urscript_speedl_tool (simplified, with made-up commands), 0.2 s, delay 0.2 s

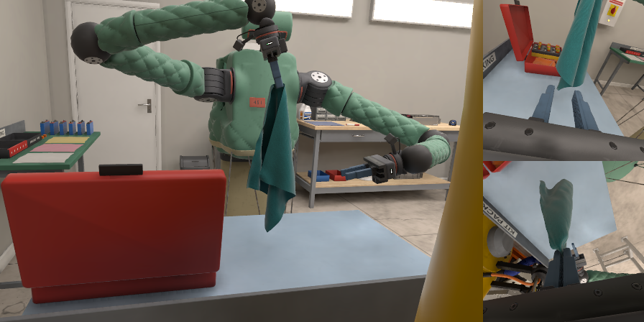R 106 12 1039, 31 95 -2, 6 1 100, 3. L 322 264 1025, -97 24 -7, -7 0 100, 30. Base. Camera 504, 1 22 97, 100 -4 0

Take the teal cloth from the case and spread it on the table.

right: speedl(in_tool([0.000, 0.000, 0.000, 0.00, 0.00, 0.00]), a=5)
right: rq_move(255)
left: speedl(in_tool([0.000, 0.000, 0.000, 0.00, 0.00, 0.00]), a=5)
left: rq_move(185)
set_base([0.000, 0.000, 0.00])
